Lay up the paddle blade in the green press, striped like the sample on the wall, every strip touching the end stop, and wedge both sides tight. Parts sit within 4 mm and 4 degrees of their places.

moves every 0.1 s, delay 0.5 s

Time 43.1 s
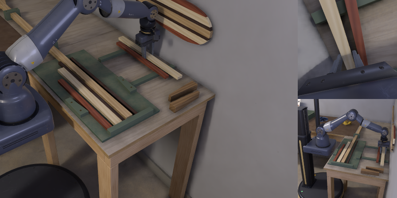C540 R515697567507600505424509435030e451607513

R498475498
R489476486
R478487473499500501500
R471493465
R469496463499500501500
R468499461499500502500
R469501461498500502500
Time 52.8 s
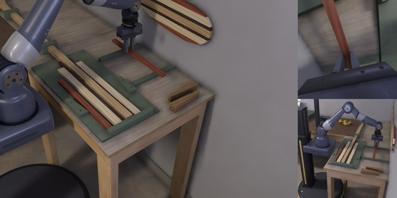C540 R491688561500600501424501435021e438590508

R478503458
R482502467
R487501477
R493500487
R497500493
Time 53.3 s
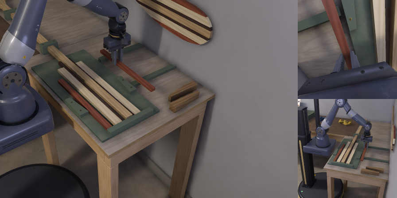C540 R479690537500600501424501435021e429577494

hold
hold
hold
hold
hold
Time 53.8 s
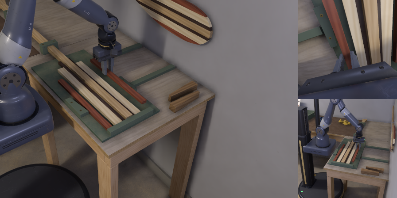C540 R472691521500600500424500435021e424572486

hold
R500506499
R500513499499500499500
R501514497
R502512495
R504507493
R506503492
R507501492
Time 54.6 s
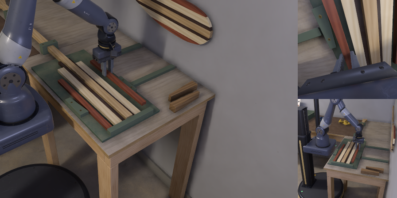C540 R472694520501600500424500435021e425573487

R506500492500500500510
R503500495500500500504
hold
hold
hold
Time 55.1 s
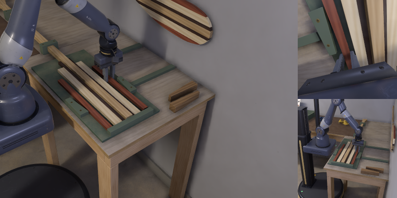C540 R474698518501600499424500435021e428575487

hold
hold
R500481499
R503464499500499500500
R517469497500493500500
R534486495500486500518
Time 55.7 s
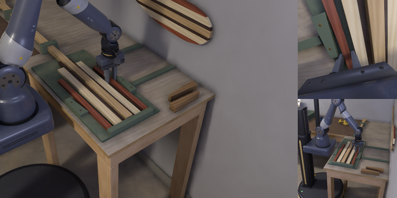C540 R475698516501600500424500435025e429575487

R547495494500479500500
R550497494500475500500
R552499494500472500500
R550501493500471500500
R551501493500470500500
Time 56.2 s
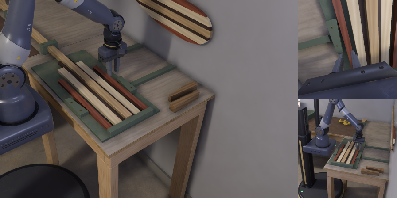C540 R480687516501600500429500429025e425572483

R551501493500469500500
R550502494500470499500
R551502494500470499500
R551501493500469499500
R550501493501470499500
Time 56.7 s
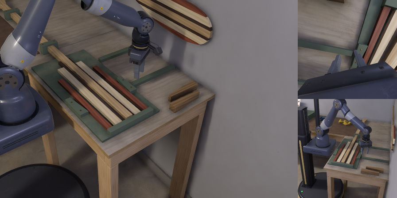C540 R508686513500600499471500404043e441581485

R551501493501470499500
R549501494500472500500
R538501496500477499500
R526500497500484499500
R515498498500491499500
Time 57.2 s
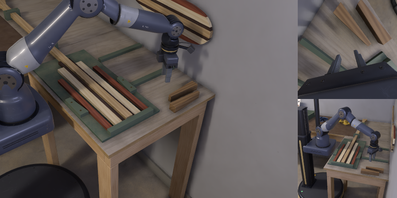C540 R538687511500600500533500406043e462601486

R506500499500496499500
R501499500
hold
hold
hold
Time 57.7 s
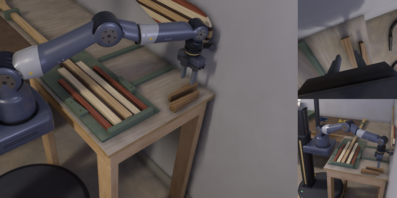C540 R556688509500600500564500423043e474622486

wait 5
R498507498
R498516497
R498520497
R498518499
R499510499
R499503500
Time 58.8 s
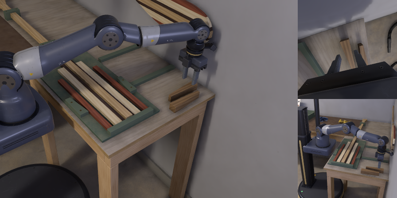C540 R557688509501600500565499424043e475625486

hold
R499499500500500500460
R499499499500500500460
R499499499500500500460
R499499500500500500466
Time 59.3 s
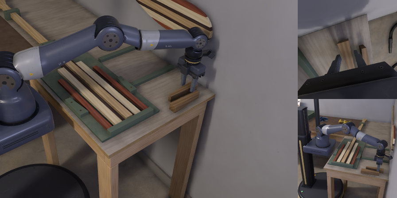C540 R557697508501600500565499424043e475626486

hold
hold
hold
hold
R499479499
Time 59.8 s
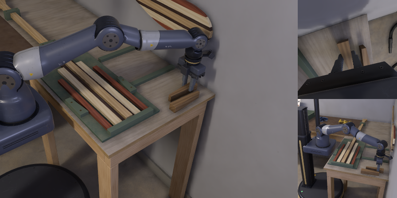C540 R557697508501600500565499424028e475626486

R497461499500499500500
R485463499500496500500
R472479500500494501500
R461487500500491500500
R452490500500486500500
R445493499499483500500
R443498499499482501500
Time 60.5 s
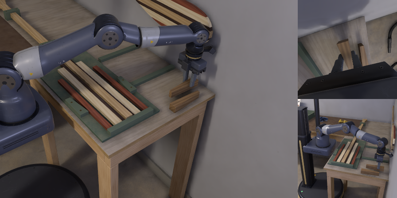C540 R556689508501600500566499425027e474623486

R443501499500481501500
R442501499500480501500
R443500499500481501500
R443501499500480501500
R444501499500481501500
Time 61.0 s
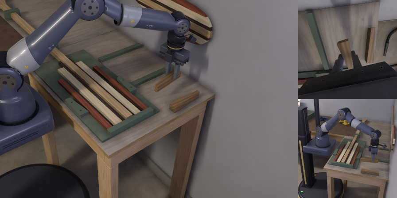C540 R532682507501600499582498443027e454591483

R444501499500481501500
R443500500500480501500
R445500499500481501500
R445501499500481500500
R445501499500481500500
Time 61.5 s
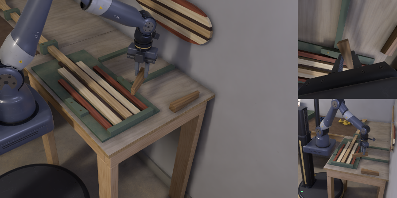C540 R502683506501600499597499477027e434576480

R445501499500481501500
R444501499500480501500
R444501499500480501500
R445501499500481501500
R444501499500481501500
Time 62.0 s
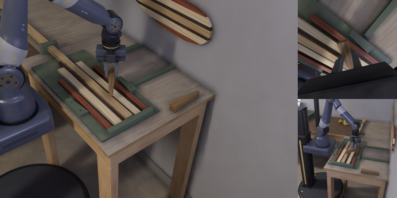C540 R471684505501600500599499514027e414567475

R445501499500481501500
R452501500500483501500
R464501500500487501500
R476500500500492501500
R488500500500496501500
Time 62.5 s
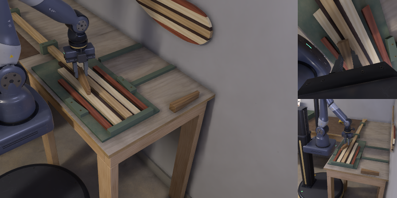C540 R444684504501600499589500546027e399564468

R496500500500498500500
hold
R500499500
hold
hold
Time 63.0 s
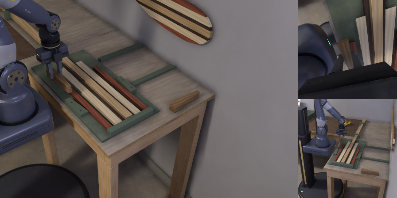C540 R421685503501600499573500568027e389564457

hold
hold
hold
R501500500
R502500500
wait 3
R501510500
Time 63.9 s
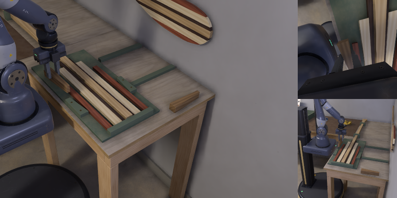C540 R420685503501600499572500570027e388564457

R502519501
R507520499500499499500
R512515495501499499500
R519508487
R526502480
R529500474
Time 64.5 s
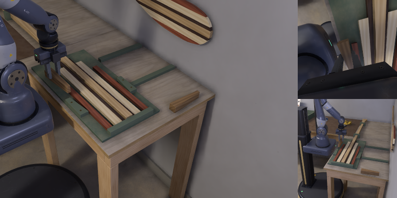C540 R420687503501600499572500570027e390563459

R530499471
R528499471
R525499473
R519500478
R515500483
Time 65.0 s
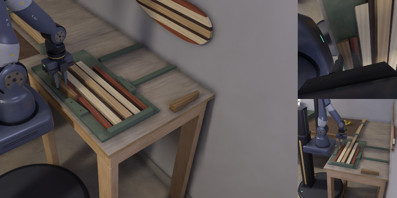C540 R428694499501600500571499570027e397564467

R510499489
R505499495
hold
hold
hold
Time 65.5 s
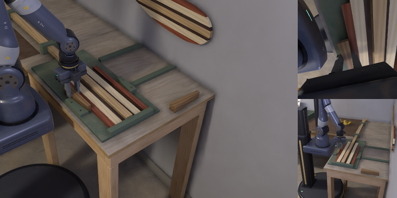C540 R442694485501600500571499570027e401564466

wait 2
R504500496
R506500494
R505499495
R503499498
hold
R501500500500500499511
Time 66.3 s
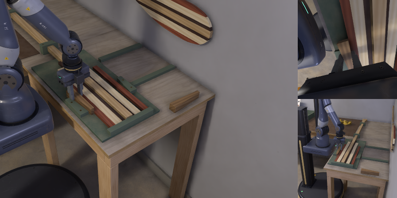C540 R445694482501600499571500570027e403564466

hold
R501500500
hold
hold
hold
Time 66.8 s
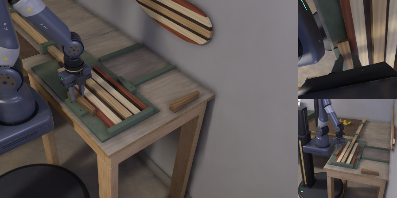C540 R447694480501600499571500570027e403564466

R500483500
R503469500
R519473500501506500500
R538486500501513501504
R551495500500520501500
R554499500500523500500
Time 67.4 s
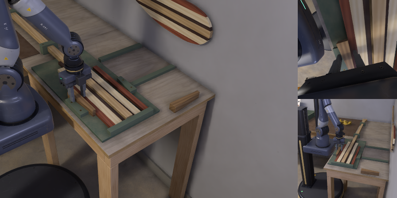C540 R447694480502600499571499570038e403564466

R554502500500525500500
R555503501500526500500
R556503501500527500500
R556503500500527500500
R554503500500527499500
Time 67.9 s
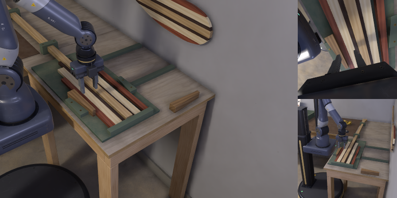C540 R461683481501600500583499556042e404564465

R555503500500527499500
R554503500501526500500
R555503500501527500500
R555503500500527499500
R555503500500527499500
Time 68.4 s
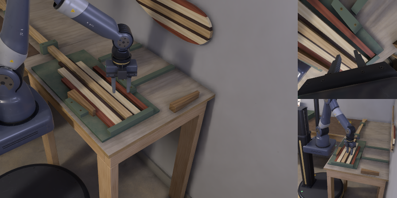C540 R494685482500600500600500505042e433573470

R554503500500526500500
R551503500500525500500
R541502500500520499500
R529501500500514499500
R517500500500508499500
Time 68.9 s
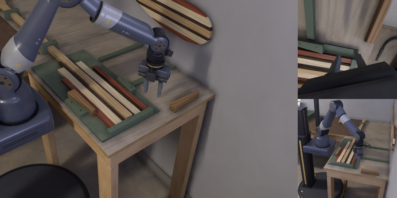C540 R521687483500600500592500460042e449584472

R507499500501504499500
R501498500
hold
hold
hold
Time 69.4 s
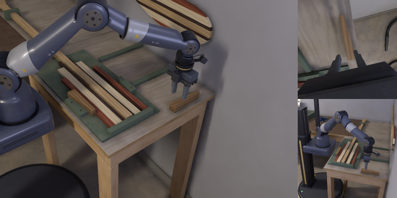C540 R546688484500600500568500427042e466602473

hold
hold
hold
R498499500
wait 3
R498508498499501500500
R497517496
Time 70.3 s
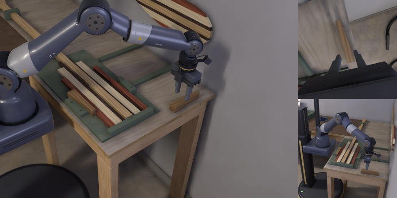C540 R548688484501600501566500424042e467604473

R498520497
R499518498
R499511500
R499503500
hold
R499499499500500499460
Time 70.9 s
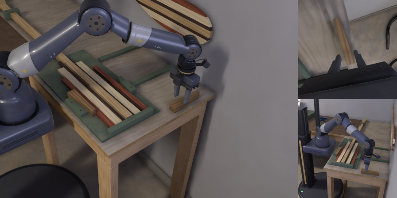C540 R547694483501600500565500424042e468605473

R499499500500500499460
R499499500500500500463
hold
hold
hold
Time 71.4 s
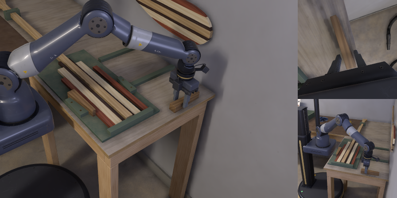C540 R547697483501600500565500424042e469606473

R499479499
R496461501499501500500
R484465511500507500500
R469481522500513500500
R459490529500519500500
R454494532500523500500
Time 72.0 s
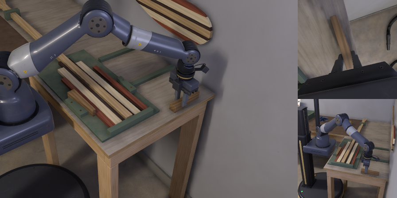C540 R547697483501600500565500424028e468605473

R453499532500525501500
R454501532501526501500
R453502532501527500500
R453501532500527500500
R454501532500527501500
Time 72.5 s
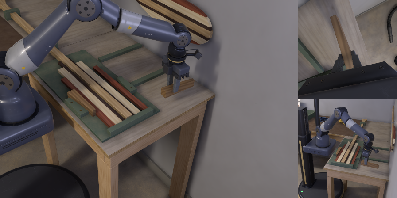C540 R536684491502600499550499413028e458593476

R454502532501527501500
R455502531501527500500
R455502531500527500500
R455502532500527500500
R454502532500527500500
